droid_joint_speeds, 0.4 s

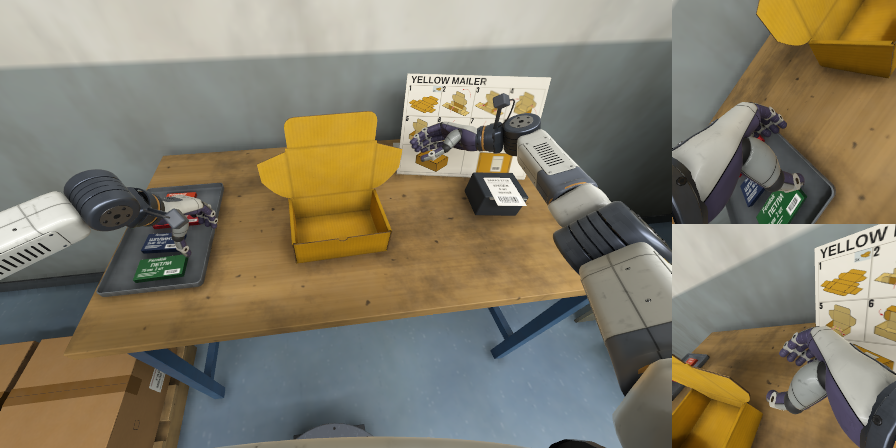R joints 68 33 -51 35 122 -63 -8, 745 -247 171, -12 86 -50, 99 14 0, 54, tips 15 12 124, 21 81 126, 4 82 125, -12 82 122, -27 84 109. L joints 62 71 -70 115 61 -57 30, 523 295 99, -3 3 -100, -95 32 4, 73, tips 15 -3 124, 21 -91 125, 4 -91 125, -12 -92 122, -28 -93 108. Torso joints 672. Base. Head -2 49. Camera 128 -2 580, 66 -2 -75, -3 -100 0

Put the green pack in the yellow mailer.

[0.00, 0.00, 0.00, -0.01, 0.00, 0.00, 0.00, 0.43, 0.000, 0.000, 0.000, 0.000, 0.000, 0.000, 0.000, 0.000, 0.000, 0.000, 0.000, 0.000, 0.000, 0.000, 0.000, -0.20, 0.28, 0.02, 0.05, -0.35, 0.06, 0.68, 0.24, 0.000, 0.000, 0.000, 0.000, 0.000, 0.000, 0.000, 0.000, 0.000, 0.000, 0.000, 0.000, 0.000, 0.000, 0.000, 0.000, 0.000, 0.000, 0.000, 0.00, 0.00]
